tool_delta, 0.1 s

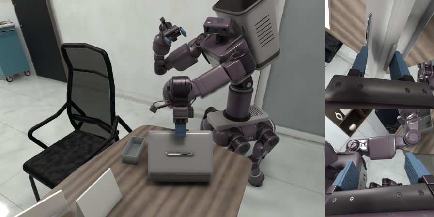R 72 301 1330, 35 17 -92, -88 41 -25, 94. L 50 500 682, -1 97 -24, 4 24 97, 46. Camera 713, -2 50 86, 100 3 0

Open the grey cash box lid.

R500500500500500500500 L500465497484501500499
